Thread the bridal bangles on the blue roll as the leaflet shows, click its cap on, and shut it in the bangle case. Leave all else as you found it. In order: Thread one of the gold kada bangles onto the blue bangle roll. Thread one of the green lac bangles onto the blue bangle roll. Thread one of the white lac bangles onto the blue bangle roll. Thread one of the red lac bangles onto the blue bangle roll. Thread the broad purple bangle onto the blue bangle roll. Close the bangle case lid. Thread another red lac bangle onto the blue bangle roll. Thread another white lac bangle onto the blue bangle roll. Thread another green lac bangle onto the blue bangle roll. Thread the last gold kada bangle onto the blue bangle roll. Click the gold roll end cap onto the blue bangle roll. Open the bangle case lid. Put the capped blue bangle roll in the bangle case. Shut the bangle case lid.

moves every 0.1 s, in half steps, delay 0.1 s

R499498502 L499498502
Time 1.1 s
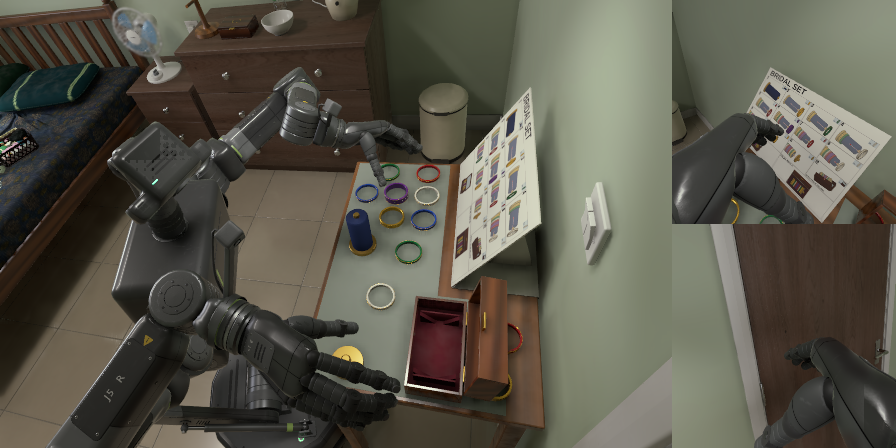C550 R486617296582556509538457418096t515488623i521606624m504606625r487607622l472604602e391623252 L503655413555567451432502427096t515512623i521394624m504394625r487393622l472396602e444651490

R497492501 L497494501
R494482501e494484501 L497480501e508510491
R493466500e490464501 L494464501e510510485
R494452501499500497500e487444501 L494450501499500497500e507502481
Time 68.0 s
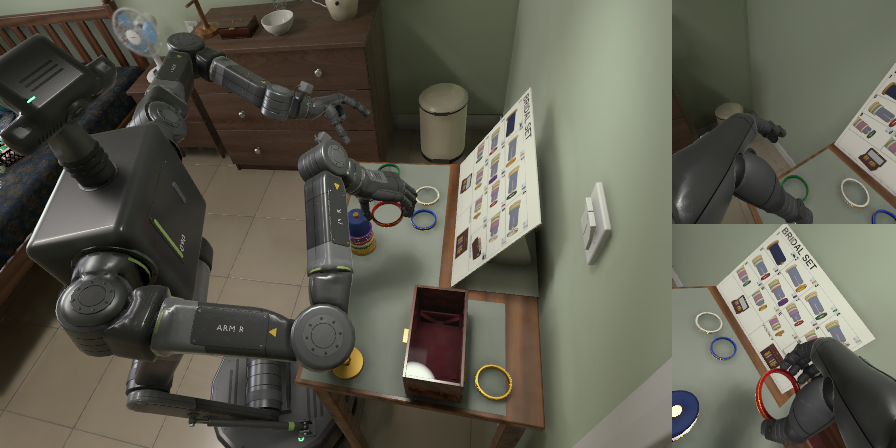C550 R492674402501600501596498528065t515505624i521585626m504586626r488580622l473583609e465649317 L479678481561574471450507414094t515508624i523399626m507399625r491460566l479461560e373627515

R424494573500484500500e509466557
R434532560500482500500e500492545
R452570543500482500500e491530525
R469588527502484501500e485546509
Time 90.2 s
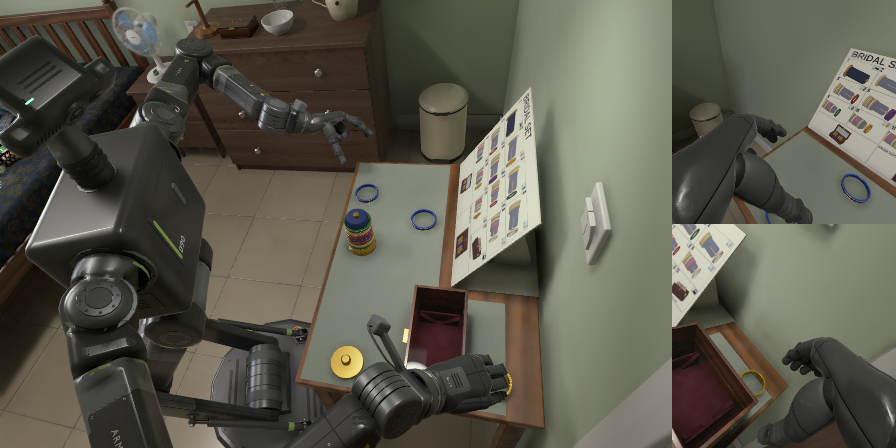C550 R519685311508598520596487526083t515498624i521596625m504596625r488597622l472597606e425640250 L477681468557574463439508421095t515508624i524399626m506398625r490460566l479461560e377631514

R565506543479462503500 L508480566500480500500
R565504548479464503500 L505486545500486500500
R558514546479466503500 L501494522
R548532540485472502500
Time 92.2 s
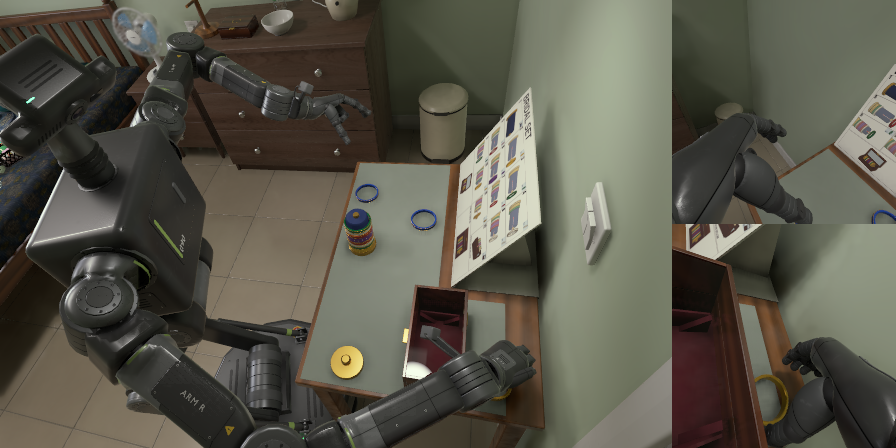C550 R537716323500600501581499559083t515497624i521596625m504596625r488597622l472597606e449654276 L479678481561574471450508414095t515508624i524399626m506398625r490460566l479461560e373627515

hold
R498508499
R498518499
R498530499
R498534499
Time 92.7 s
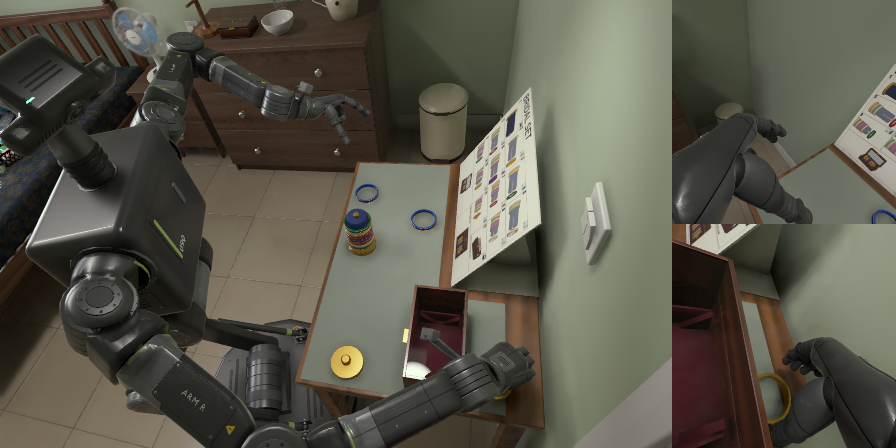C550 R537718323500600501581499559083t515497624i521596625m504596625r488597622l472597606e448655277 L478678481561574471450508414095t515508624i524399626m506398625r490460566l479461560e373627515

R498532499
R498524499
R498514499
hold
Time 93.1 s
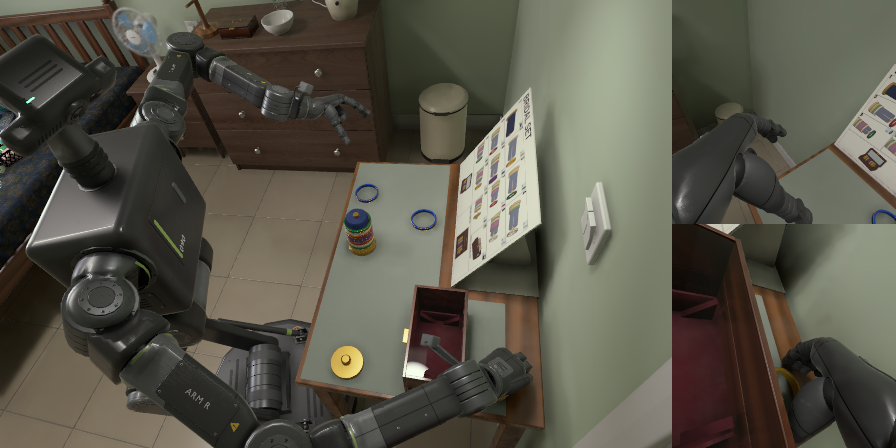C550 R537724323500600501581499559083t515497624i521596625m504596625r488597622l472597606e448658279 L478678481561574471450508414095t515508624i524399626m506398625r490460566l479461560e373627515

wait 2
Rt500505500i500495500m500495500r500496500l500497501
Rr500490500l500492503
Rt500505500i500495500m500495500r500496500
Rt500505500i500495500m500495500r500496500
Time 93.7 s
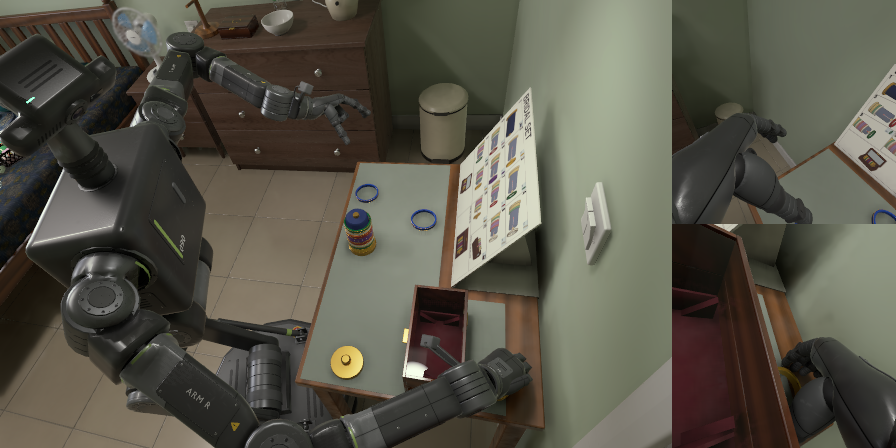C550 R537725323500600501581499559078t515500624i521593625m504593625r488594622l472595607e448659279 L478678481561574471450508414095t515508624i524399626m506398625r490460566l479461560e373627515

Rt500505500r500498500
Rt500507500i500496500m500498500
Rt500501500i500499500m500499500
Rt500506500i500496500m500498500r500495500l500495500
Rt500514499i500492500m500495499r500494500
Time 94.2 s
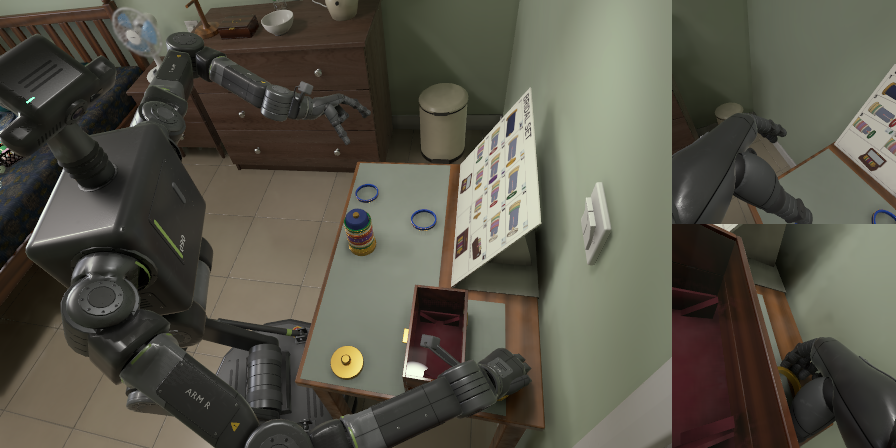C550 R537725323500600501581499559065t515507624i521587625m504588625r488588622l472589609e448658279 L478678481561574471450508414095t515508624i524399626m506398625r490460566l479461560e373627515

Rt501517499i500491500
R498496499t501511500i500494500m500497500
R498494499t500508500m500496500r500498500l500498500
R502484497t500506500i500495500
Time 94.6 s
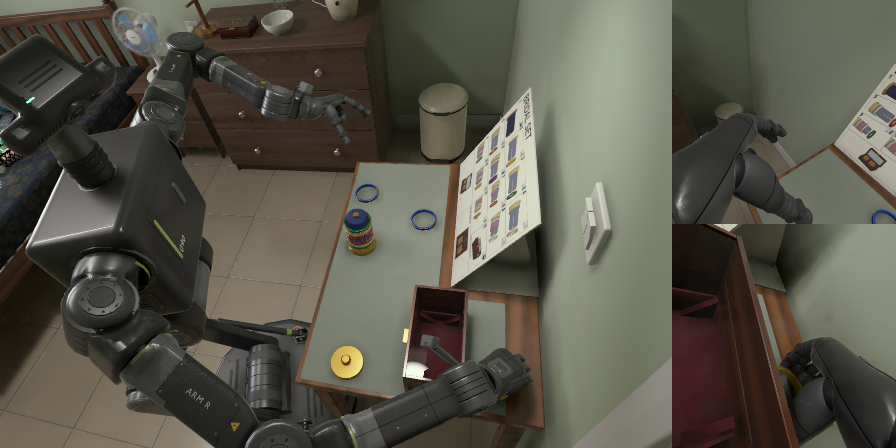C550 R537725323500600501581499559063t515509624i521586625m504587625r488582622l472584609e448658279 L478678481561574471450508414095t515508624i524399626m506398625r490460566l479461560e373627515

R505472492t500504500i500496500m500497500
R510452485t500503500
R513428480t500503500i500497500
R514404478t500503500i500498500m500498500
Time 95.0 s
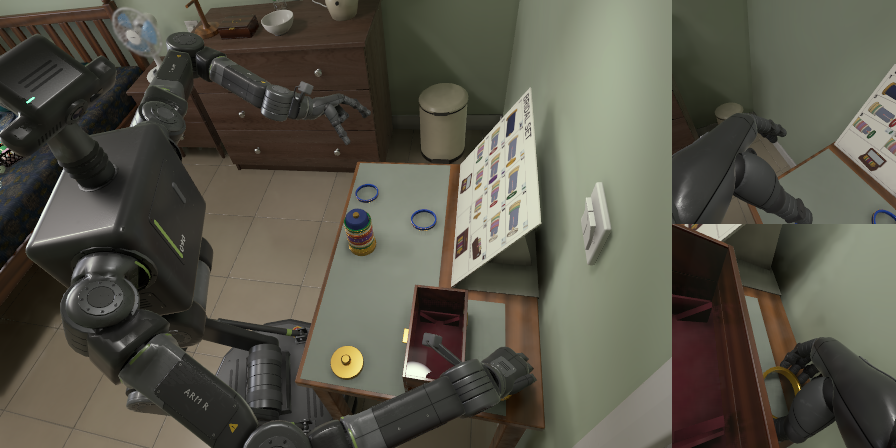C550 R538721322500600501581499559064t515507624i521586625m504587625r488581622l473583609e449657278 L478678481561574471450508414095t515508624i524399626m506398625r490460566l479461560e373627515

R512388481t500503500e507448478
R499392502m500499500
R479404529t500502500
R459426562
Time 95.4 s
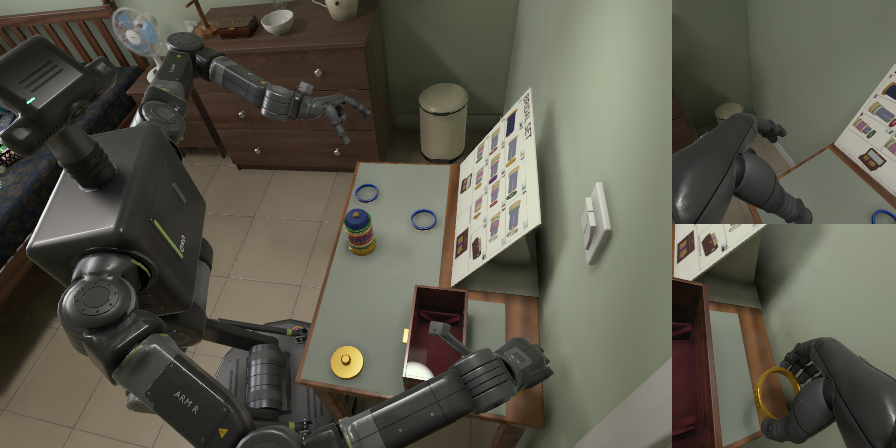C550 R540701319501600501581499559065t515507624i521586625m504587626r488581622l473582609e450648274 L478678481561574471450508414095t515508624i524399626m506398625r490460566l479461560e373627515

R445448581i500499500
R439466589t501502500
R437472593
R439472594e511490509
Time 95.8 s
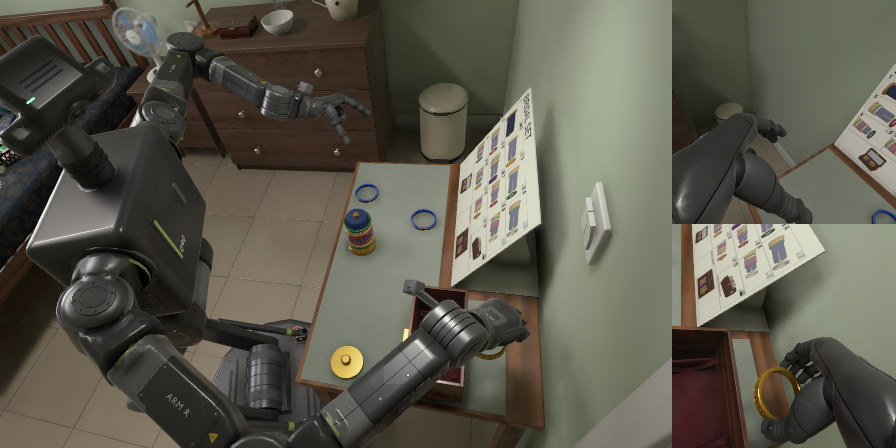C550 R531689333501600501581499559065t515506624i521586625m504587626r488581622l473582609e449644271 L478678481561574471450508414095t515508624i524399626m506398625r490460566l479461560e373627515

R438474595t500502500
R438474595500502500500
R436480594
R436484594
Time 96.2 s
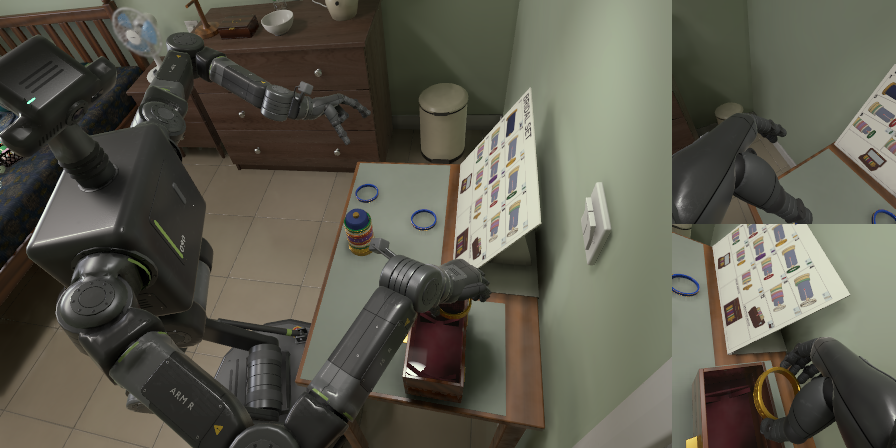C550 R519684352501600501581499559065t516506624i521586625m504587626r488581622l473582609e451643274 L478678481561574471450508414095t515508624i524399626m506398625r490460566l479461560e373627515

R435490596
R435494596
R436500594e529506559
R436504594e529508563
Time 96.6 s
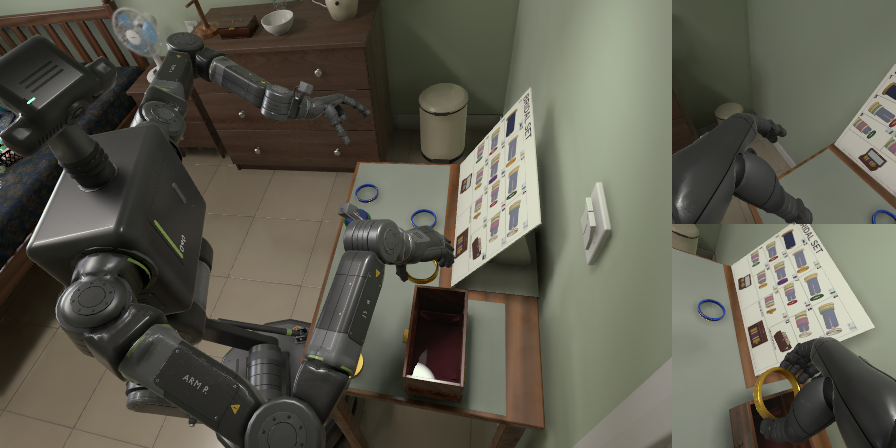C550 R506682371501600501581499558065t516506624i521586625m504587626r488581622l473582609e456645283 L478678481561574471450508414095t515508624i524399626m506398625r490460566l479461560e373627515

R437508593e528510572
R436510594e525516577
R436510594e522516585
R436510594e519516590
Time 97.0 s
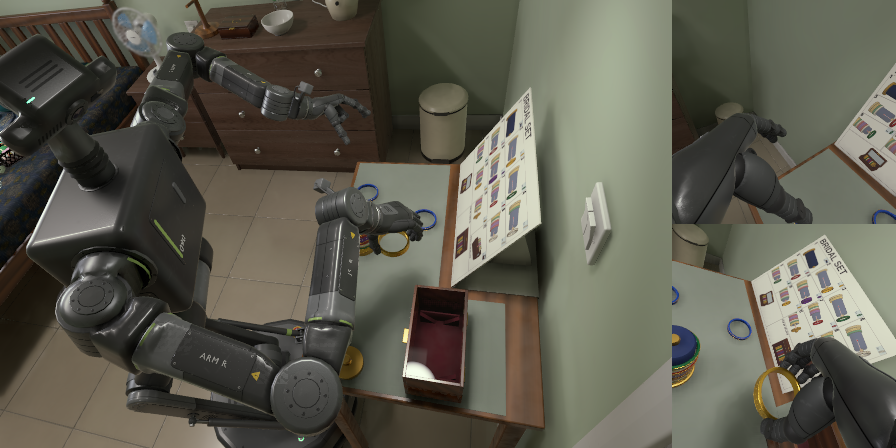C550 R494684389501600501581499558065t516506624i521586625m504587626r488581622l473582609e462647297 L478678481561574471450508414095t515508624i524399626m506398625r490460566l479461560e373627515

R436512594502502501500e514516594
R438516591
R442520584 L499496497
R453522567
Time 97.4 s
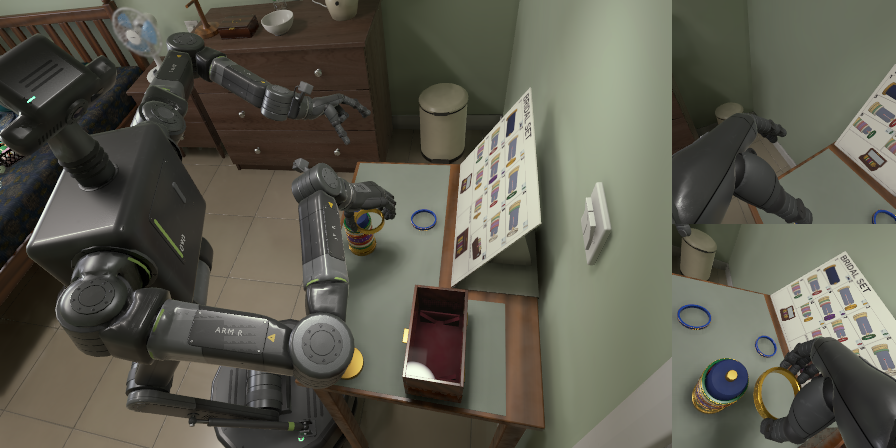C550 R481687408500600501582499557065t516506624i521586625m504587626r488581622l473582609e464650314 L478678481561574471450508414095t515508624i524399626m506398625r490460566l479461560e373627515

R466516547
R481510526
hold
hold
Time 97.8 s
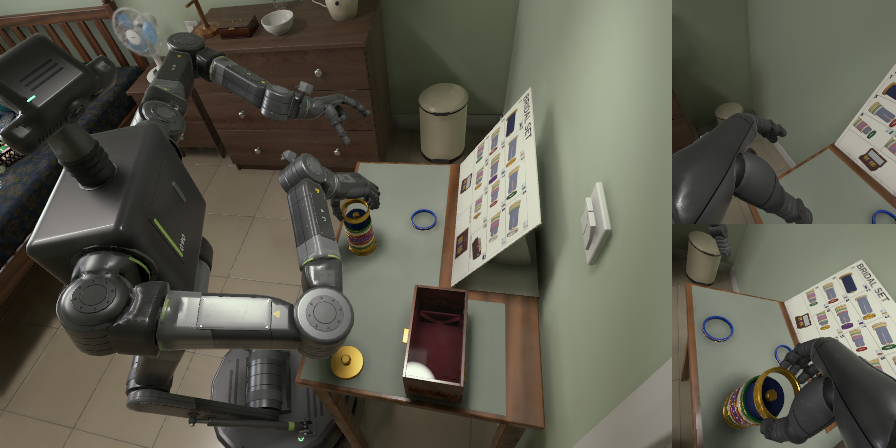C550 R474690419500600501582499557065t516506624i521586625m504587626r488581622l473582609e464653325 L478678481561574471450507414095t515508624i524399626m506398625r490460566l479461560e373627515

R499498497
hold
hold
R499506497
R500516496
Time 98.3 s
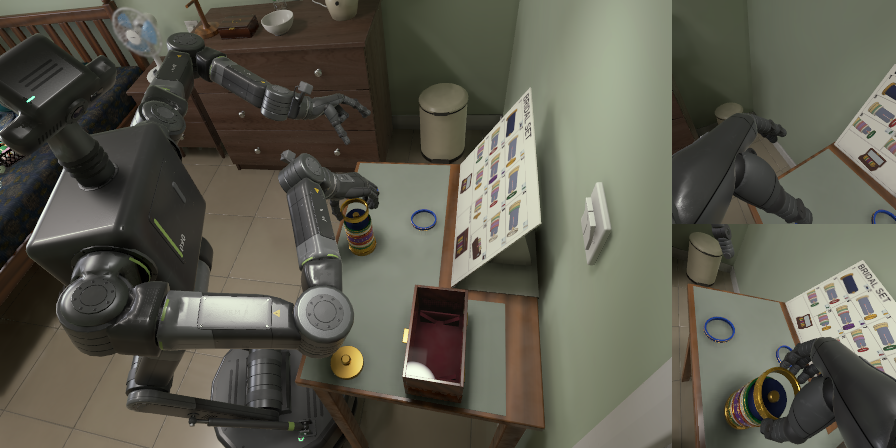C550 R474691419500600501582499557065t516506624i521586625m504587626r488581622l473582609e464653326 L478678481561574471450508414095t515508624i524399626m506398625r490460566l479461560e373627515

R500526496
R502530497
R499528497
R499522497e499504502
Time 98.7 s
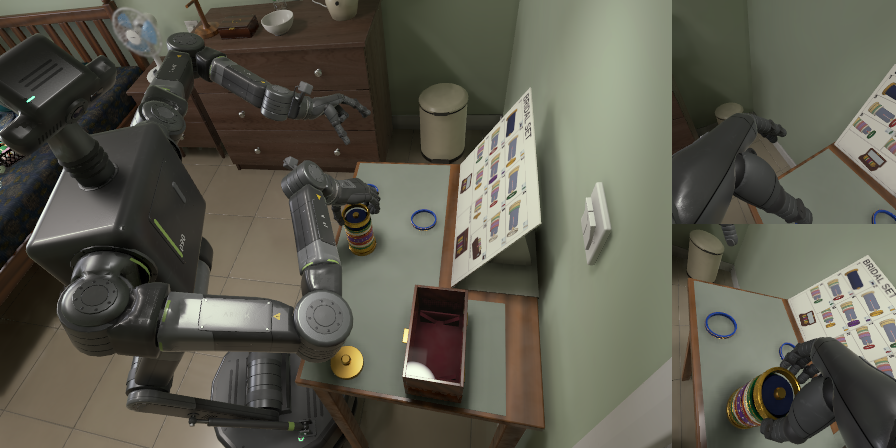C550 R474696419500600501582499557065t516506624i521586625m504587626r488581622l473582609e463656325 L478678481561574471450508414095t515508624i524399626m506398625r490460566l479461560e373627515

R498512499
hold
hold
hold
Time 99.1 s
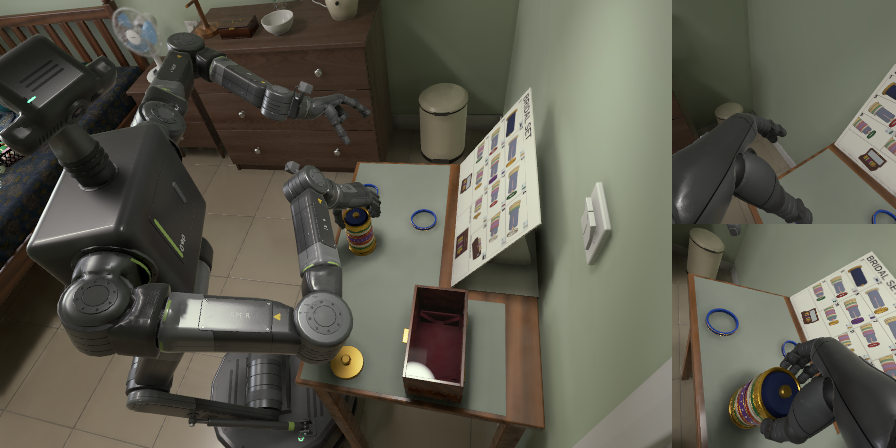C550 R474699419500600501582499557065t516506624i521586625m504587626r488581622l473582609e462657325 L478678481561574471450508414095t515508624i524399626m506398625r490460566l479461560e373627515

R499496497t499501500
R499494497t501500500i500499500m500499500
R503482492t500499500i500501500m500501500r500501500l500501500
R505470484t500498500i500502500m500502500r500502500l500502500
R506456461t500498500i500503500m500503500r500503500l500503500
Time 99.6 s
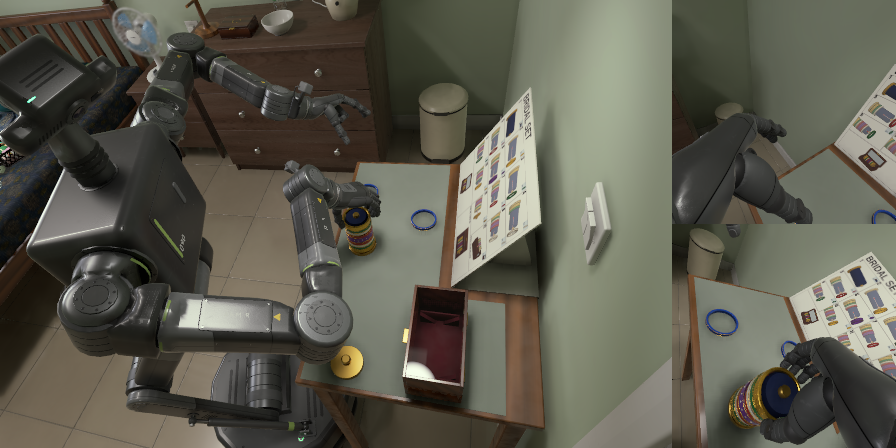C550 R474698419500600501582499557066t516505624i521586625m504587626r488581622l473583609e463656324 L478678481561574471450508414095t515508624i524399626m506398625r490460566l479461560e373627515

R503452436t500496500i500505500m500505500r500506500l500505500
R495460410500502500500t500493500i500508500m500508500r500515500l500511498
R486476394i500507500
R480488386t499496500r500508499l500506498e483490395
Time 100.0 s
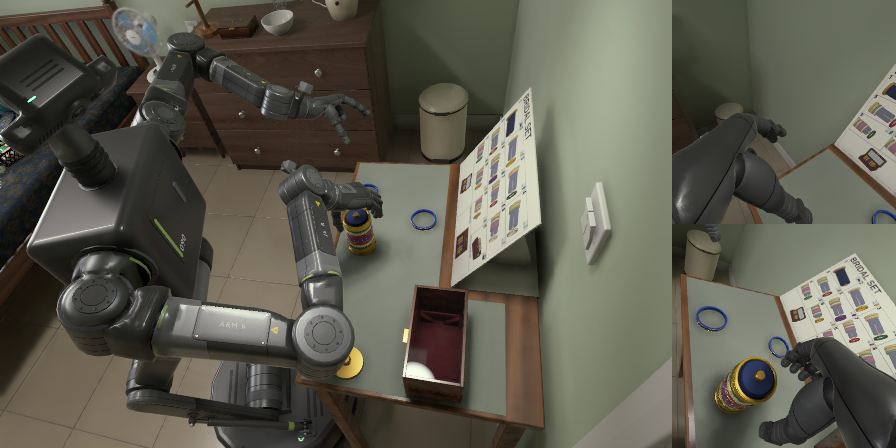C550 R475690411501600501582499557074t516502624i521591625m504591626r488586622l472588609e464653314 L478678481561574471450508414095t515508624i524399626m506398625r490460566l479461560e373627515

R478494385l500503499e475488390
R480502386e464490392
R479512387e451496389
R479524390499502502500t500501500e441498390
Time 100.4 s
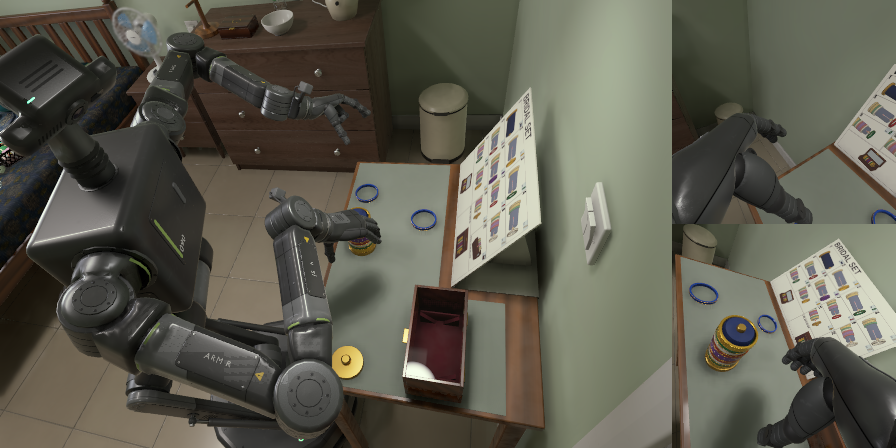C550 R471688386501600502582499557085t515497624i521596625m504596626r488597621l473596606e459651292 L478678481561574471450508414095t515508624i524399626m506398625r490460566l479461560e373627515

R481538391e430498393
R482550397
R482558401
R482564404
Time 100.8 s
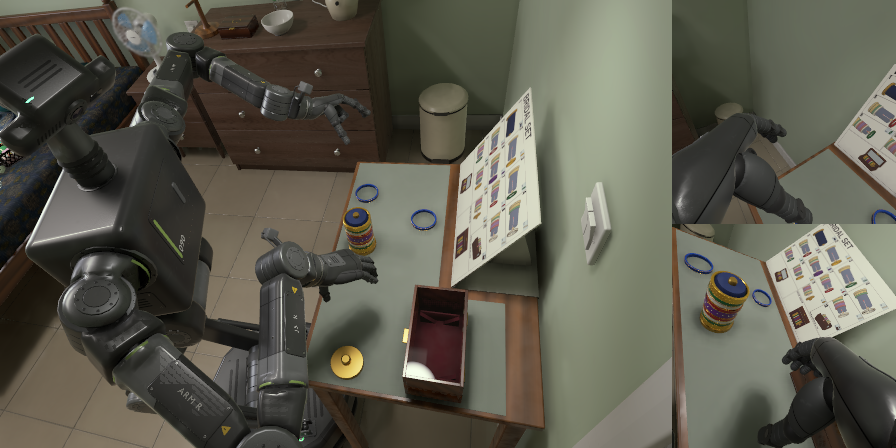C550 R467695365500600501583499556084t515497624i521596625m504596626r488597621l473596606e446651271 L478678481561574471450508414095t515508624i524399626m506398625r490460566l479461560e373627515

R485564408
R484562412500502500500
R486556420
R489542439
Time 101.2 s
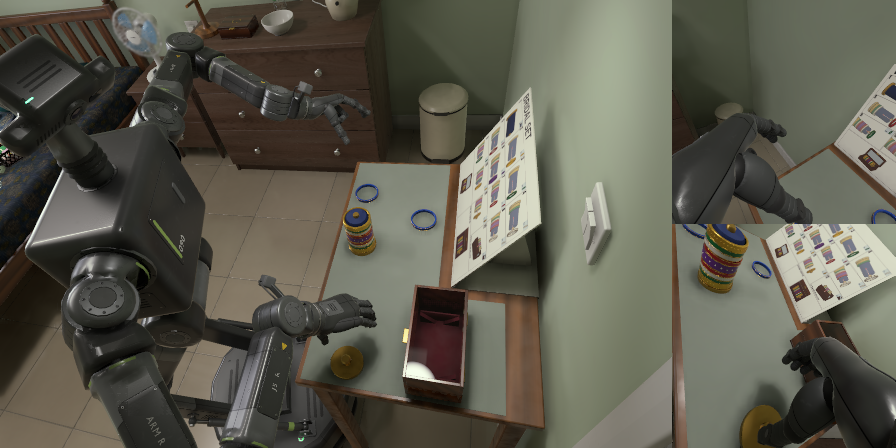C550 R464707347500600501583499556084t515498624i521596625m504596626r488597621l473596606e429649255 L478678481561574471450508414095t515508624i524399626m506398625r490460566l479461560e373627515

R494528461
R497514479
hold
R501500498
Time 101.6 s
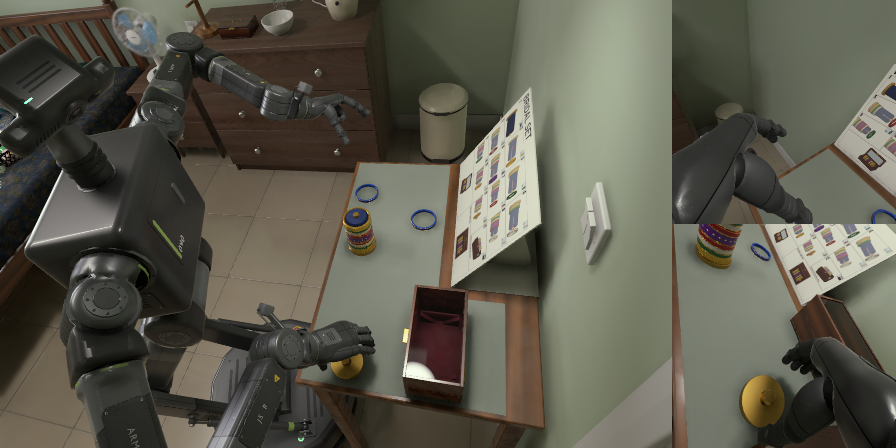C550 R462714338500600501583499555084t515498624i521596625m504596626r488597621l473596606e420647250 L478678481561574471450508414095t515508624i524399626m506398625r490460566l479461560e373627515

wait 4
R502500501
hold
hold
hold
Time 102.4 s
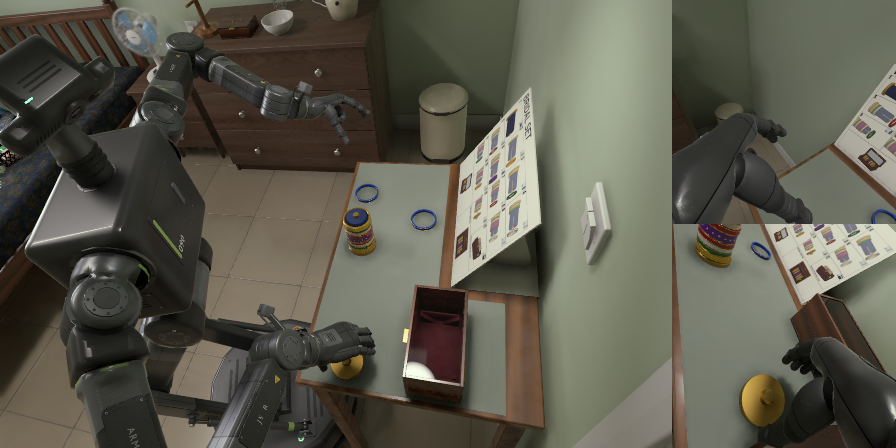C550 R463714338500600501583499555084t515498624i521596625m504596626r488597621l473596606e420647250 L478678481561574471450508414095t515508624i524399626m506398625r490460566l479461560e373627515

hold
Rt500497500i500503500m501502500r500492500l500499500
Rt500494500i501506500m501505500r500467492l502481504
Rt500492499i502508499m502508500r501448470l505453493
Rt500494499m502508500r502456454l506447466
Rr502479456l503467449
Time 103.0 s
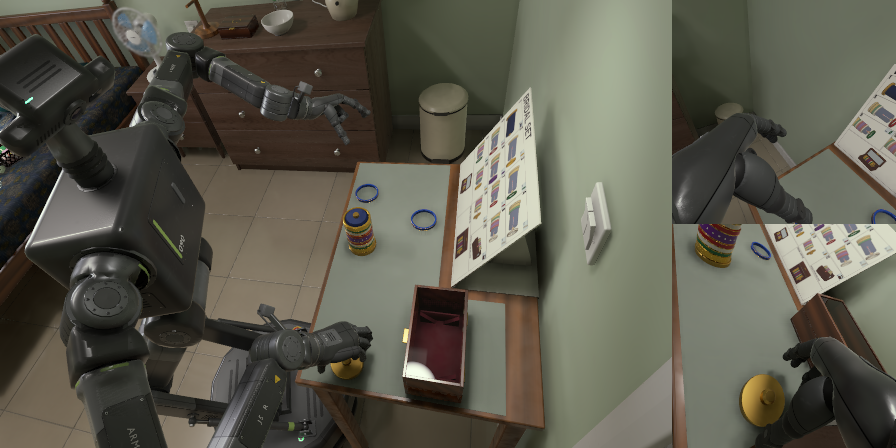C550 R463714338500600501583499555096t515490624i523604625m505603626r489551601l477557608e420647250 L478678481561574471450508414095t515508624i524399626m506398625r490460566l479461560e373627515

R503500499r500496476l500493465
Rt500499500r501500491l500502487
Rl501500497
Rl501500498
R500504500t500505502i500492501m500495500r500500499l500501497
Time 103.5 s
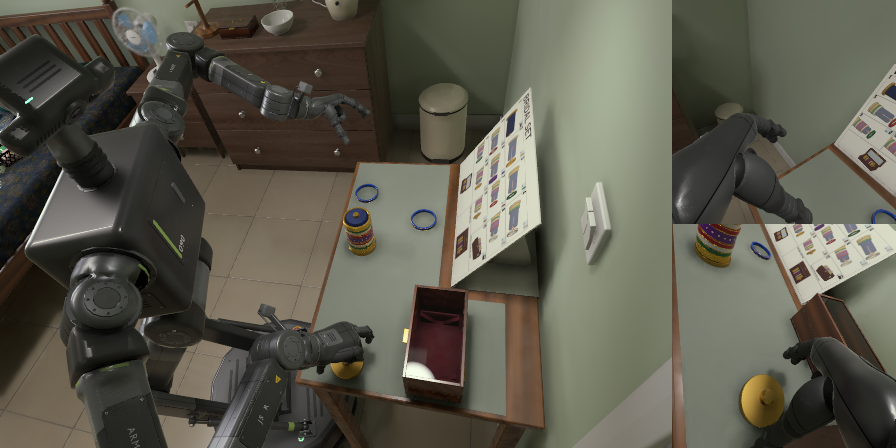C550 R463714338500600501583499555096t515488623i523605624m506606626r490540567l479538562e420647250 L478678481561574471450508414095t515508624i524399626m506398625r490460566l479461560e373627515

R500512500t500511502i500486501m500489500
R500524500t500512501i500487501m500489500
R501534498t500511500i501489500m500489500
R501536498t500509500i501489500m500489500
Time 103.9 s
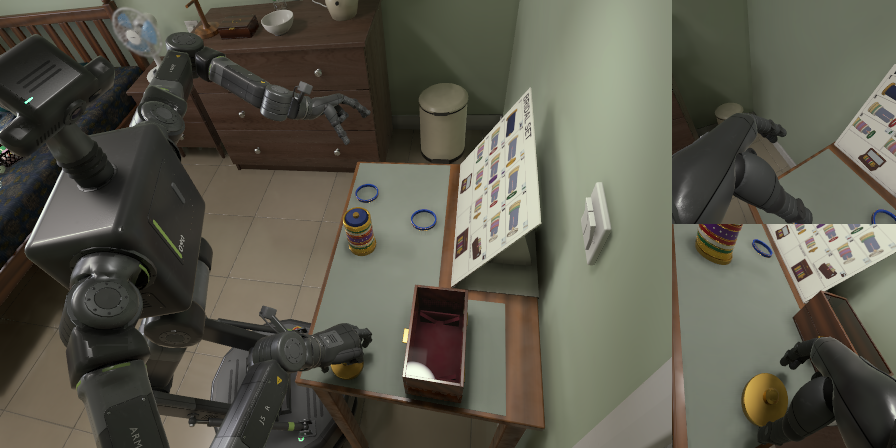C550 R463717338500600501583499555078t515500625i523591626m506595626r490540566l479539560e421648251 L478678481561574471450508414095t515508624i524399626m506398625r490460566l479461560e373627515

R501530498t500510500i500490500m500488500
R501518498t500511500i500489500m500488500e507502504
Rt500510500i500495500m500489500e506498501
Rt500509500i500495500m500494500
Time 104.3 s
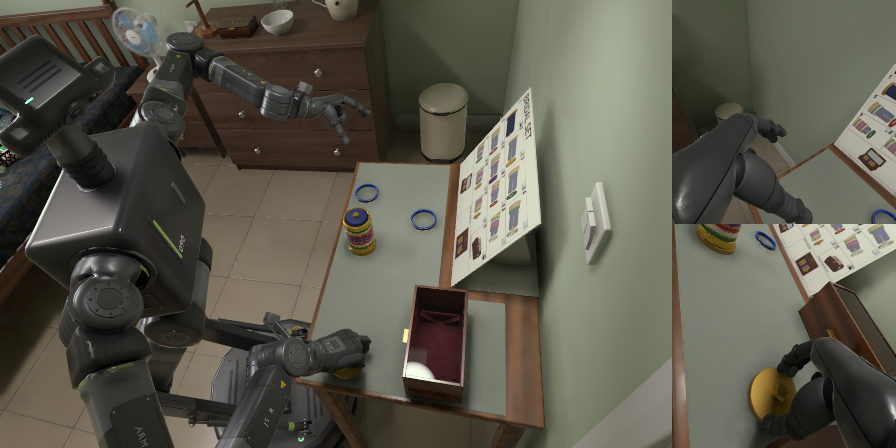C550 R463722338500600501583499555052t515512625i524577626m506581626r490540566l479539560e421650251 L478678481561574471450508414095t515508624i524399626m506398625r490460566l479461560e373627515

Rt500502500m500495500
Rt500503500
R503502499t500506500i500497500m500496500
Rt500512500i500492500m500491500
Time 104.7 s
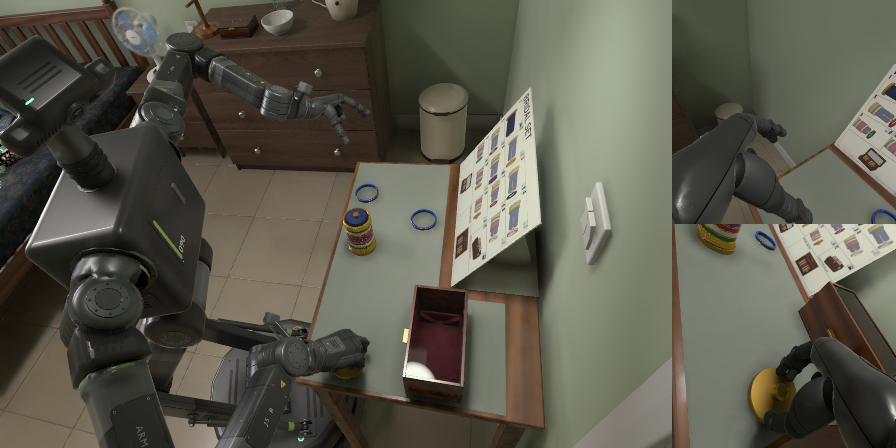C550 R463722338500600501583499555044t515515625i524574626m506575626r490540566l479539560e421650251 L478678481561574471450508414095t515508624i524399626m506398625r490460566l479461560e373627515

Rt500513500i500487500m500487500
R503502499500500500500t500515499i500487499m500487499
Rt500515499i500493499m500494499
Rt501509498i499496499m500497499
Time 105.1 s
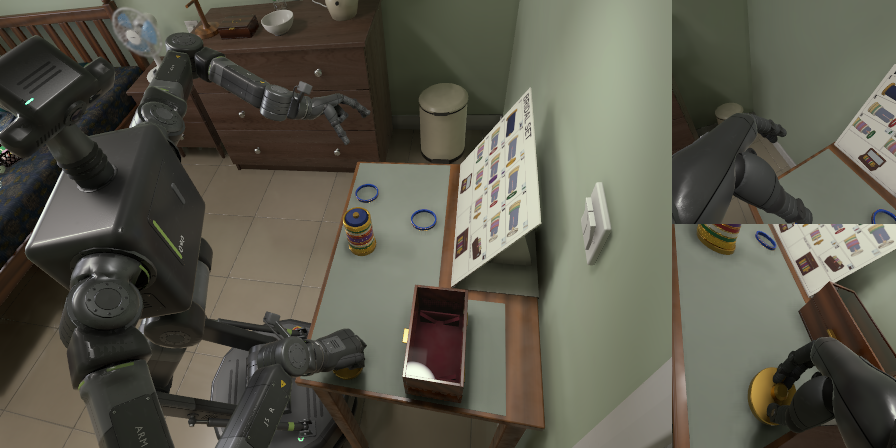C550 R463722338500600501583500555019t515526625i524561626m506561626r490540566l479539560e421650251 L478678481561574471450508414095t515508624i524399626m506398625r490460566l479461560e373627515

Rt502519493i498491497m499492496r500500497l500500498
Rt504530487i497485494m499485493l501500497
Rt504532485i497484493m499484492r500500497
R500498500t504533486i497482493m499483492r500500497l501501497
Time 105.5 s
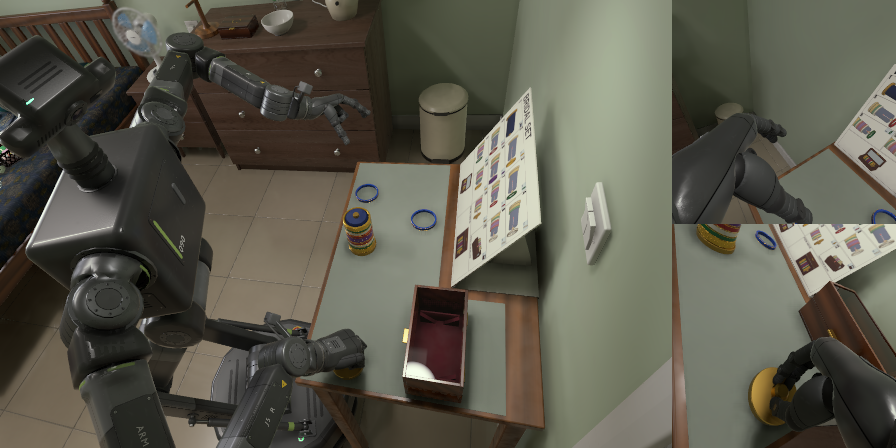C550 R463723338500600501583500555013t515531624i523559625m506560625r490540564l479539558e421650252 L478678481561574471450508414095t515508624i524399626m506398625r490460566l479461560e373627515

R500492500r500500497
R501480498r500500497l500500498
R502464504t503532485r500500497l500500498
R503448521t503530487m501486493l500500498
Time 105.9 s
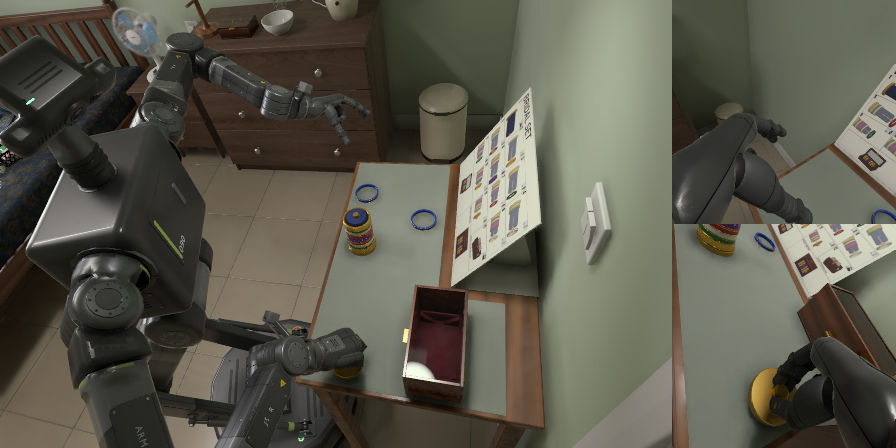C550 R463720338500600501583499555012t515532624i523559625m504559625r490540560l479540555e421650251 L478678481561574471450508414095t515508624i524399626m506398625r490460566l479461560e373627515

R507436545500502500500t502528488i498484493r500501498l500501498
R512434571500504500500t502527489i498484494m501487494r500501498l500501498
R514438587t501526490i497485494
R516440595499504502500t501525490i497487495m500488494r499501499
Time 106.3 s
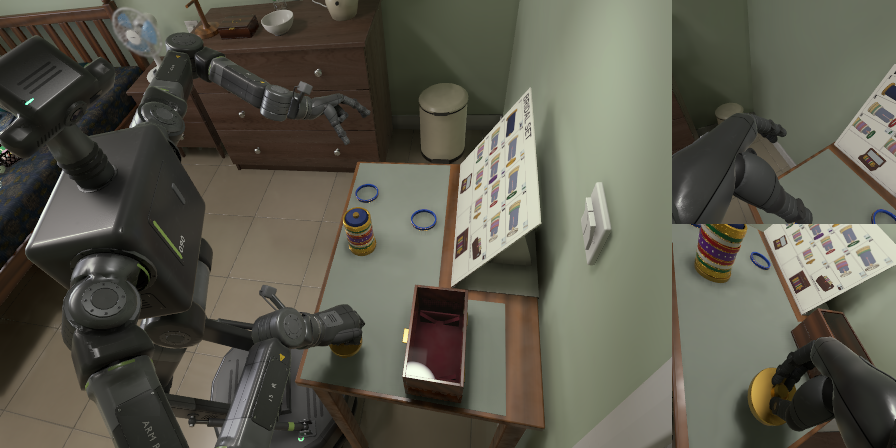C550 R464709348500600501584499554012t515531624i525558625m506559625r491541557l478541552e427650255 L478678481561574471450508414095t515508624i524399626m506398625r490460566l479461560e373627515

R517440598500506500500t501523491l500501499e593518589
R516440595500506500500t501522492i498488495m500489495r499501499e590508597
R516440595500504500500r500502499e583502601
R514442594500504500500e575498606
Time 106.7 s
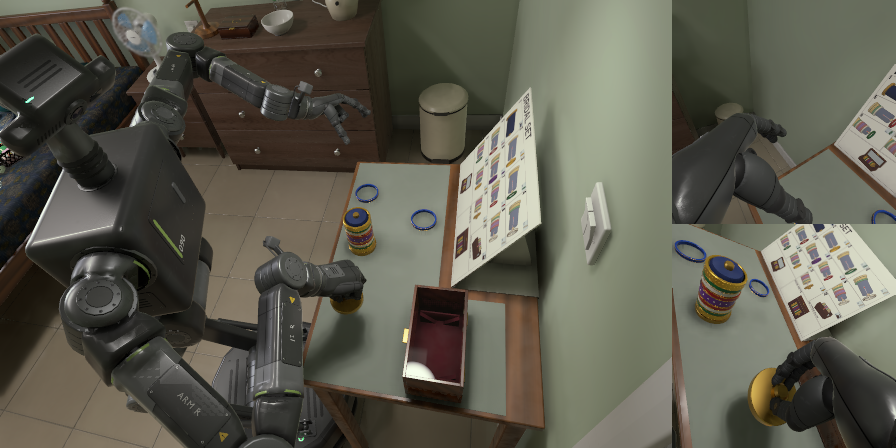C550 R467697367500600501586500551012t515531624i525558625m506560625r490542556l478542551e445654272 L478678481561574471450508414095t515508624i524399626m506398625r490460566l479461560e373627515

R515442597500504500500e569492612
R515452597500504500500e559490613
R515466599500504500500t502524491m499488494e546492614
R514484598501504498500e533498608
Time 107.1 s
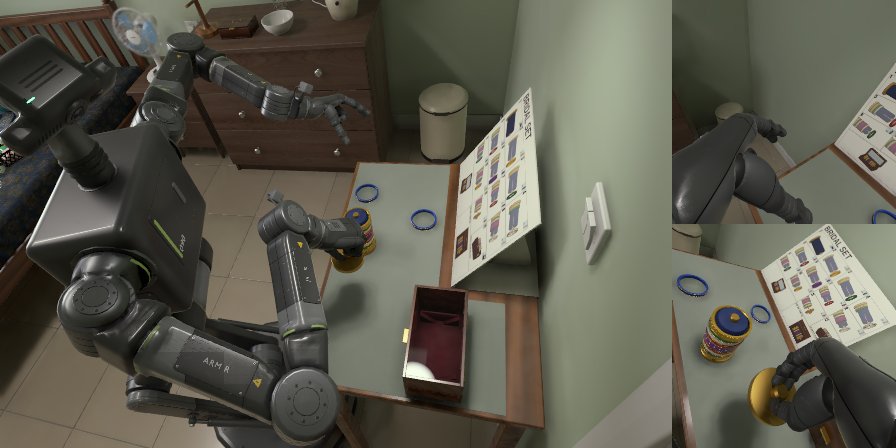C550 R470687387499600500587500549012t514531624i525557625m507560625r490543556l478542551e459653293 L478678481561574471450507414095t515508624i524399626m506398625r490460566l479461560e373627515

R514498591501504498500t503525490i497488495e521502598
R510506567e511504573
R507504545501502498500
R502502520t503526490i496487495m499487494
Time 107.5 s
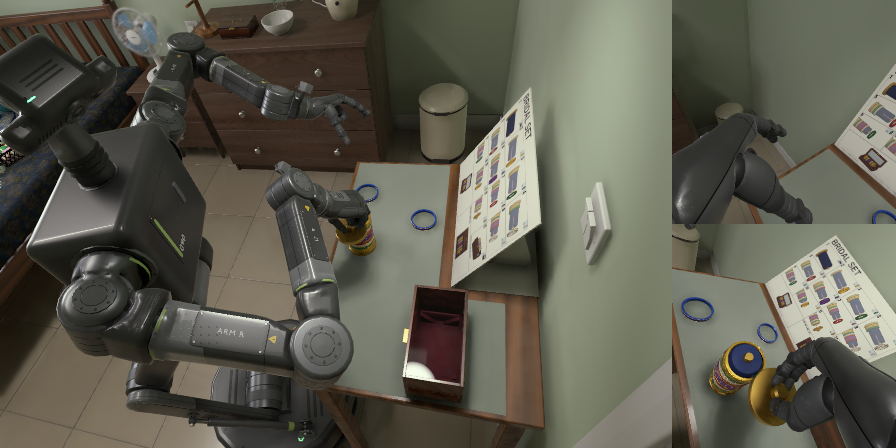C550 R472687403500600500588500547012t514531624i525557625m507559625r490543556l478542551e463653313 L478678481561574471450508414095t515508624i524399626m506398625r490460566l479461560e373627515

Rt503527489m499486493
hold
Ri498486494
R501498498
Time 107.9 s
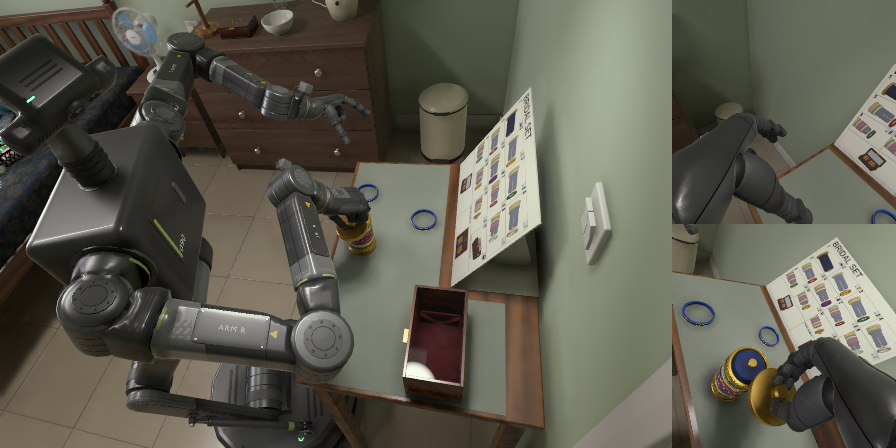C550 R472687405500600501589499546013t514531624i523558625m507559625r490543556l478542551e463653315 L478678481561574471450508414095t515508624i524399626m506398625r490460566l479461560e373627515

R501498506
R503498521
R504498538
R506500554
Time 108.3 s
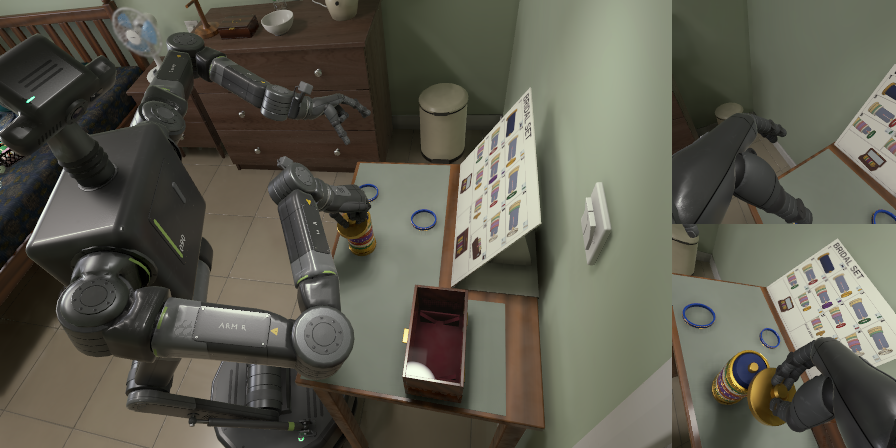C550 R473687408500600501589499546012t514531624i525557625m507559625r490543556l478542551e464653317 L478678481561574471450508414095t515508624i524399626m506398625r490460566l479461560e373627515

R505502555t504526490
R505504548
R502506530
R501512513502500501500
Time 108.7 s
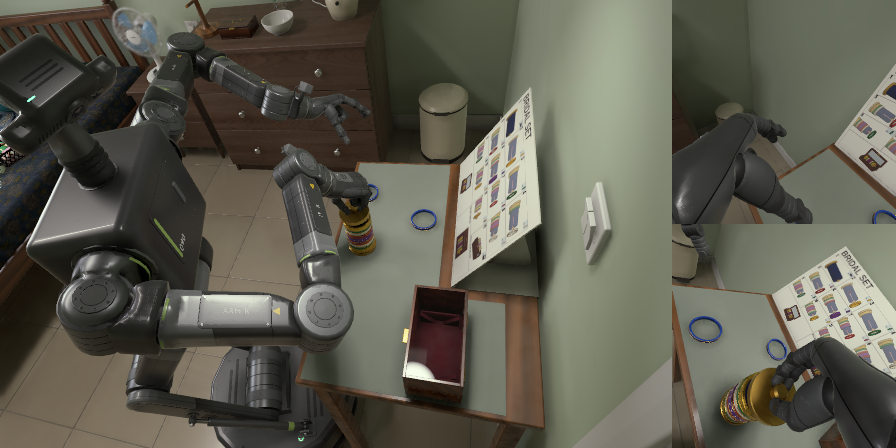C550 R474688418500600501589500546012t515531624i525557625m507559625r490543556l478542551e464654327 L478678481561574471450508414095t515508624i524399626m506398625r490460566l479461560e373627515

R500518500
R499520497e498504499
R499520497
R498520499
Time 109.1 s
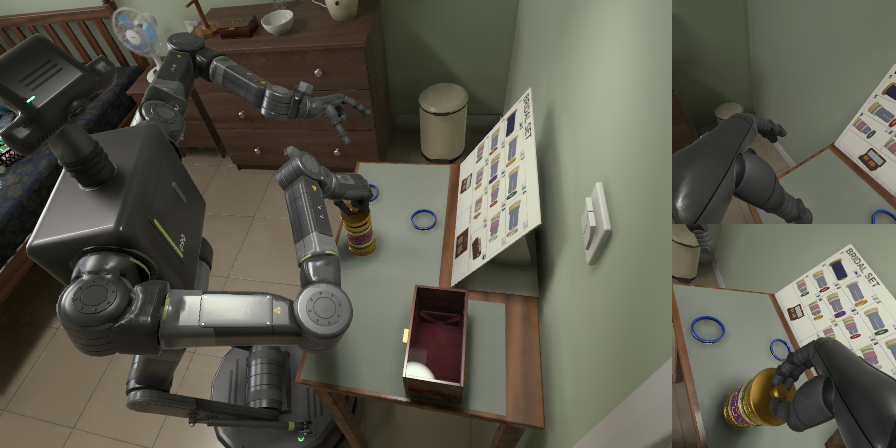C550 R474692419500600501589500546012t515531624i525557625m507559625r490543556l478542551e463655328 L478678481561574471450508414095t515508624i524399626m506398625r490460566l479461560e373627515

R498520499
hold
R498514499t504529488
R498506499
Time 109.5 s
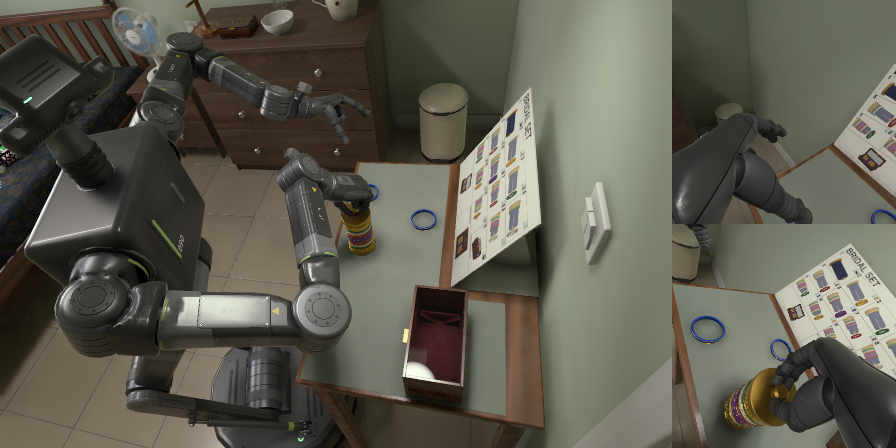C550 R474692419500600502589499546012t514531624i525557625m507559625r490543556l478542551e463655328 L478678480561574471450508414095t515508624i524399626m506398625r490460566l479461560e373627515

R498498499t504530487
R498488499m498486493
R498480499
R499474497t504530488i496486494
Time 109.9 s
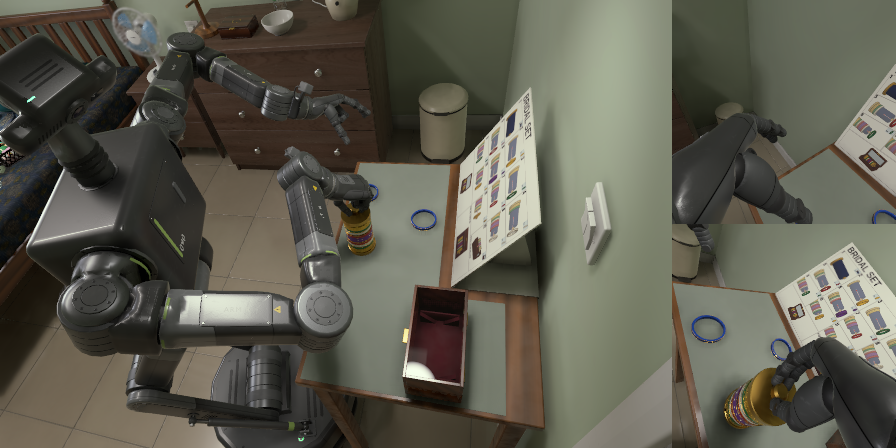C550 R474691419499600501589500546012t515531624i525557625m506559625r490543556l478542551e463655328 L478678481561574471450507414095t515508624i524399626m506398625r490460566l479461560e373627515

R498478496
R498486496
Rt504529488
R501494498
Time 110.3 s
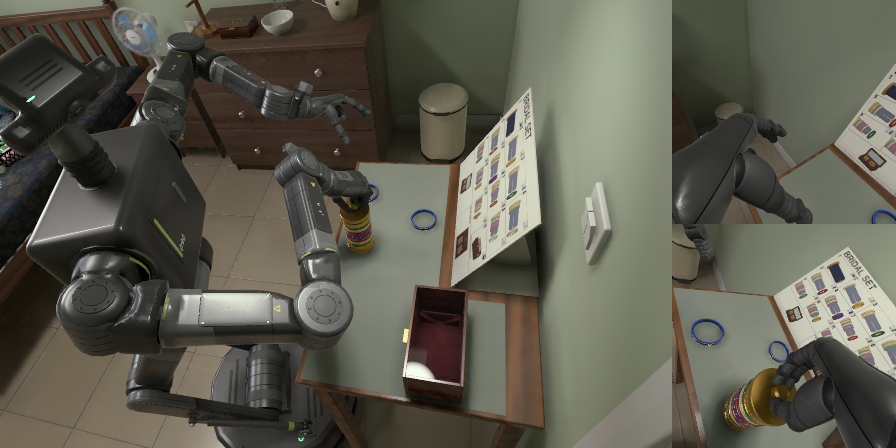C550 R474689419500600501589500546012t514531624i524558625m506559625r490543556l478542551e463654328 L478678481561574471450508414095t515508624i524399626m506398625r490460566l479461560e373627515

Rt503528489
hold
hold
hold
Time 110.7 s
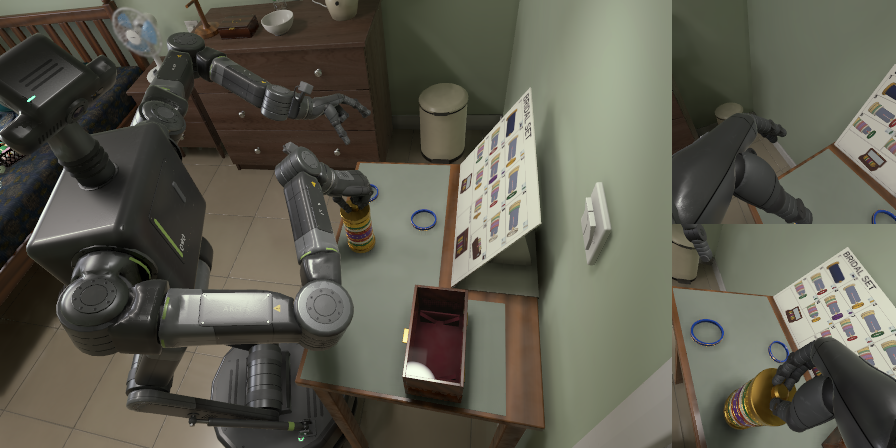C550 R474688419500600501589500546012t514531624i524558625m506559625r490543556l478542551e463653328 L478678481561574471450508414095t515508624i524399626m506398625r490460566l479461560e373627515

hold
hold
R498502499
R498510499
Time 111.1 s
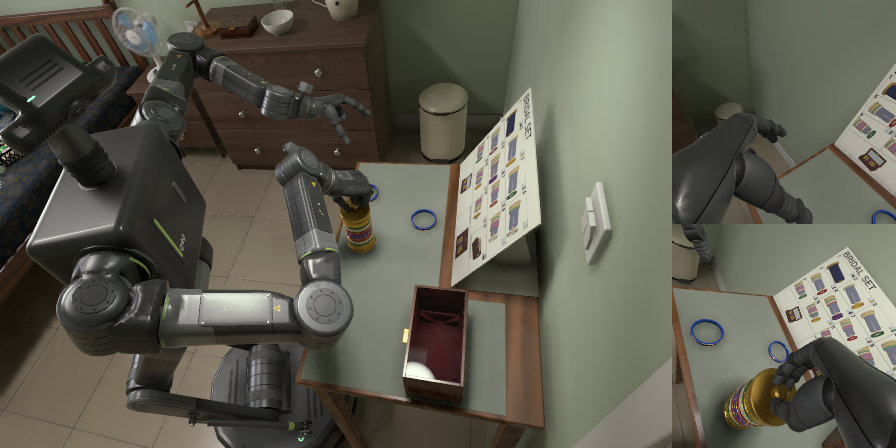C550 R474688419500600501589500546012t514531624i524558625m506559625r490543556l478542551e463653328 L478678481561574471450508414095t515508624i524399626m506398625r490460566l479461560e373627515

R498514499
R499512497t502527489i498486495m500487494
R499506497
hold
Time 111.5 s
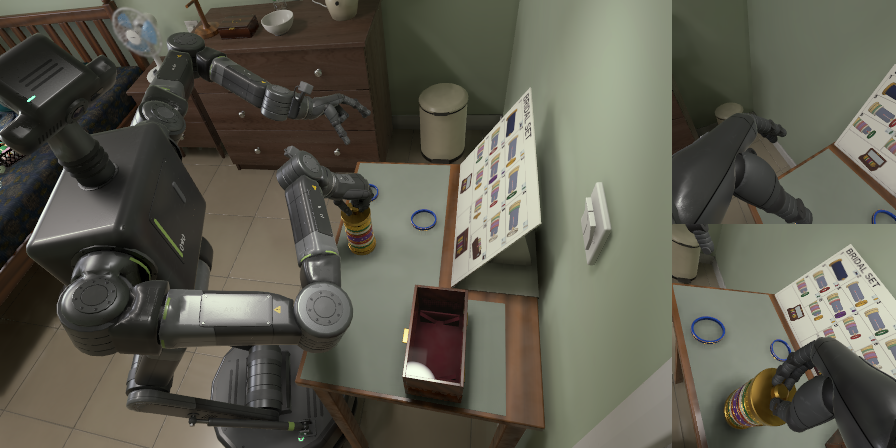C550 R474691419500600501589500546012t514531624i525557625m507559625r490543556l478542551e463655328 L478678481561574471450508414095t515508624i524399626m506398625r490460566l479461560e373627515

Rt502526490i496488495
Rt502525491i496489495m498488494
Rt502523491
Rt503523492
